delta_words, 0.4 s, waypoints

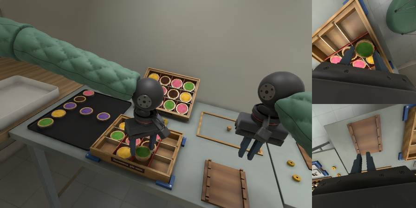R 304 371 364, 0 100 0, -95 0 32, 14. L 3 446 423, 0 100 0, -90 0 -44, 56. Camera 513, 6 53 84, 99 -11 0

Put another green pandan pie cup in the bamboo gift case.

R left 1 up 1 L left 1 down 22 tipaway 0 close 2
